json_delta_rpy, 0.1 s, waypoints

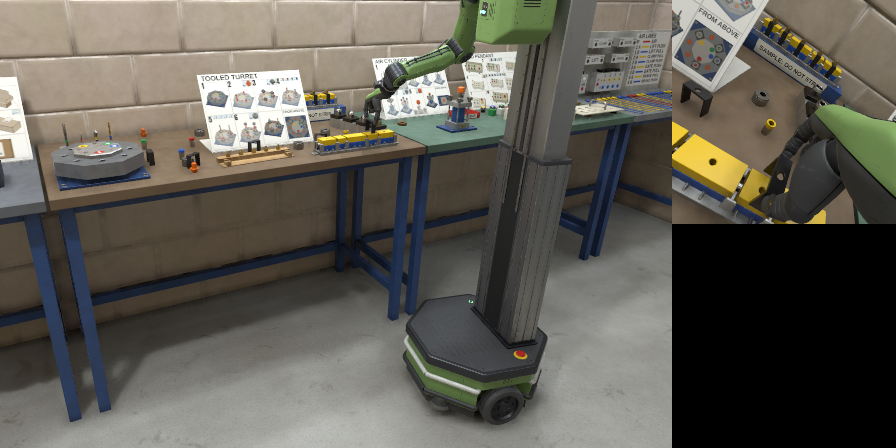R 305 -465 968, 5 -2 -100, 23 -97 3, 26, tips 17 18 124, 18 75 126, 6 45 62, -10 43 56. Base. Camera 1030 1537 1472, -26 -87 -41, -96 27 3

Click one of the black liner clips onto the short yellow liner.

{"arm": {"position": {"x": 0.0, "y": -0.2, "z": -2.2}, "rotation": {"roll": 0.1, "pitch": 0.0, "yaw": 0.0}, "grip": 0.12, "thumb": {"thumb_x": 2.4, "thumb_y": 31.9, "thumb_z": -9.0}, "index": {"index_x": 1.5, "index_y": -31.1, "index_z": -10.1}, "middle": {"middle_x": 0.0, "middle_y": 0.1, "middle_z": 0.9}, "ring": {"ring_x": 0.0, "ring_y": -0.9, "ring_z": 0.8}}, "base": {"forward": 0.2, "left": 0.0, "turn_left": -0.1}}
